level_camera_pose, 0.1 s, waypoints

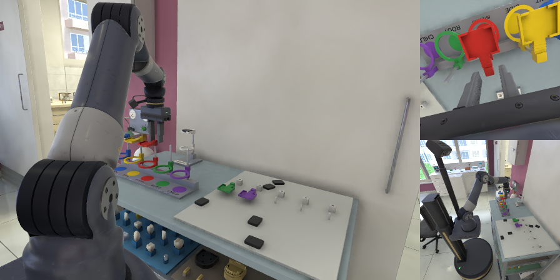R -193 228 912, 2 100 2, -84 0 55, 31. Base. Camera 383, 1 24 97, 100 -4 0
R452557478502600502416500555031 B500500500

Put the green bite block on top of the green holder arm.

R453554478503600503416500555031 B500501500
